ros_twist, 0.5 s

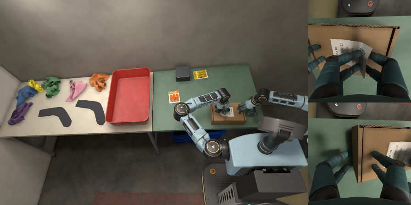R 445 -71 78, 1 29 -96, 2 96 29, 52, tips 18 -34 131, 19 34 131, -19 39 131, -19 -34 131. L 449 84 99, 0 -13 -99, 2 99 -13, 1, tips 18 14 126, 19 -3 123, -19 -4 123, -19 9 124. Base. Camera -209 392 1390, 50 13 -85, 1 -99 -15

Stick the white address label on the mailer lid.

right_twist: {linear: {x: 0.000, y: 0.000, z: 0.000}, angular: {x: 0.00, y: 0.00, z: 0.00}}
right_gripper: {position: 0.051}
right_thumb: {thumb_x: 0.000, thumb_y: 0.000, thumb_z: 0.000}
right_index: {index_x: 0.000, index_y: 0.000, index_z: 0.000}
right_middle: {middle_x: 0.000, middle_y: -0.007, middle_z: -0.001}
right_ring: {ring_x: 0.000, ring_y: 0.000, ring_z: 0.000}
left_twist: {linear: {x: -0.001, y: -0.006, z: -0.018}, angular: {x: 0.32, y: -0.01, z: 0.00}}
left_gripper: {position: 0.044}
left_thumb: {thumb_x: 0.000, thumb_y: 0.023, thumb_z: 0.009}
left_index: {index_x: 0.000, index_y: -0.040, index_z: 0.016}
left_middle: {middle_x: 0.000, middle_y: -0.041, middle_z: 0.016}
left_ring: {ring_x: 0.000, ring_y: 0.038, ring_z: 0.016}
cmd_vel: {linear: {x: 0.000, y: 0.000}, angular: {z: 0.000}}
